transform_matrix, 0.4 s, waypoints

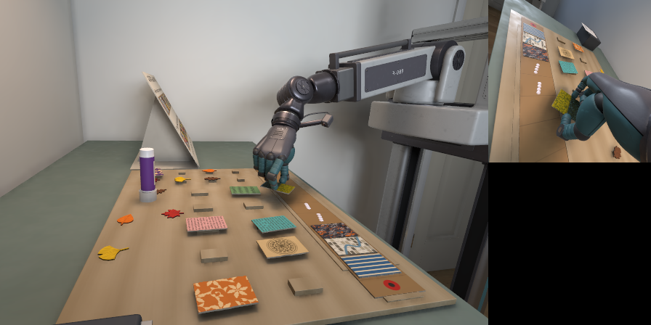R 620 157 891, 1 2 -100, 74 68 2, 16, tips 16 22 105, 17 74 105, 7 33 76, -8 29 69, -17 31 61. Base. Camera 908 666 1100, -36 -90 -26, -93 36 5
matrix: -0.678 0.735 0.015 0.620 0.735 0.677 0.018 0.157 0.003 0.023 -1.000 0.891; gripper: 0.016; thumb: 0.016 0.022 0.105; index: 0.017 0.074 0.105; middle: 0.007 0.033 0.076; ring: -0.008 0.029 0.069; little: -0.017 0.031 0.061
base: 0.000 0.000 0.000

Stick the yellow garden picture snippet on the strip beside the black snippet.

matrix: -0.897 0.441 0.006 0.605 0.441 0.897 0.032 0.216 0.009 0.031 -0.999 0.892; gripper: 0.001; thumb: 0.016 0.026 0.104; index: 0.017 0.071 0.104; middle: 0.007 0.033 0.075; ring: -0.009 0.029 0.069; little: -0.016 0.031 0.062
